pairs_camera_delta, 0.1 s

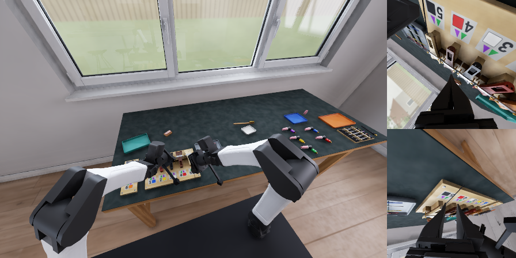R 6 222 717, -58 35 73, -65 34 -68, 25. L -106 166 746, 21 -9 97, -70 68 21, 0. Camera 710, 0 -72 -69

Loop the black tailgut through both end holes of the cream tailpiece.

R: position x=+2 y=+2 z=-2 rotation rx=+5.2 ry=-9.7 rz=-16.5 | L: position x=+0 y=+0 z=+0 rotation rx=+0.1 ry=+0.0 rz=+0.0
